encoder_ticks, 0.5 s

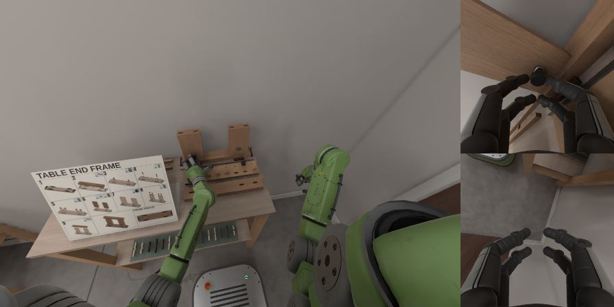R joints 35 -29 73 75 127 139 77, 401 -421 914, 14 -10 -99, 96 25 11, 20, tips 19 -18 147, 18 18 146, -18 18 147, -18 -18 147. L joints -28 -21 44 70 95 51 -96, 629 97 935, 96 24 -17, -5 -43 -90, 26, tips 18 22 146, 18 -21 147, -18 -9 143, -18 9 143. Torso joints 706. Base. Camera 109 -15 1550, 65 -11 -75, -17 -98 0
2446,1717,2876,2899,3491,3632,2928,20,19,-18,147,18,18,146,-18,18,147,-18,-18,147,1735,1810,2553,2848,3132,2627,960,26,18,22,146,18,-21,147,-18,-9,143,-18,9,143,706,0,0,2048

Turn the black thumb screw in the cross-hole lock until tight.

2446,1708,2898,2884,3494,3628,2931,20,19,-18,147,18,18,146,-18,18,147,-18,-18,147,1803,1781,2555,2953,3533,2556,1258,29,18,23,146,18,-23,147,-18,-21,146,-18,21,146,703,0,0,2048
